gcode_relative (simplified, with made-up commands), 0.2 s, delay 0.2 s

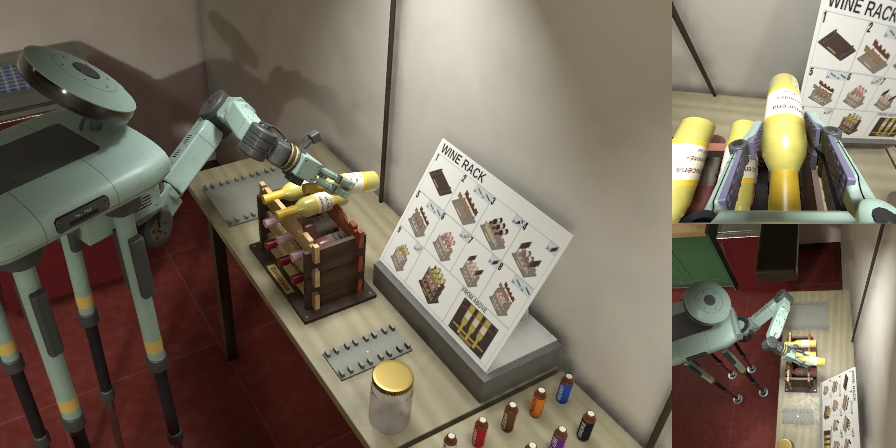R 549 -374 304, 68 -40 -62, -38 -91 18, 50. Base. Camera -530 -1262 1238, 61 51 -60, 65 -76 1

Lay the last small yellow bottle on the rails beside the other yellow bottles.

G91 G1 X0.0 Y0.0 Z0.0 A0.0 B0.0 C0.0 S37.7
M100 (base) -26.5 -10.8 0.0
